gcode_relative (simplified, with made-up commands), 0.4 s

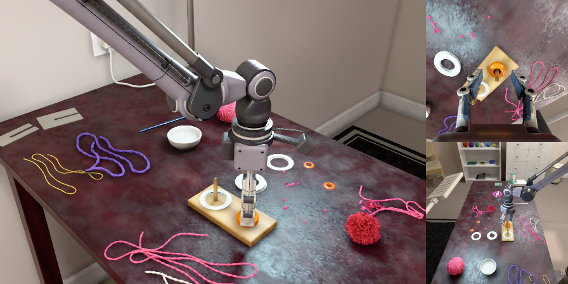R 450 274 52, 0 0 -100, 0 -100 0, 60. Camera 442 -338 569, -7 84 -54, 100 9 0

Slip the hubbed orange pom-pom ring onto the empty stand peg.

G91 G1 X-8.9 Y-5.3 Z67.5
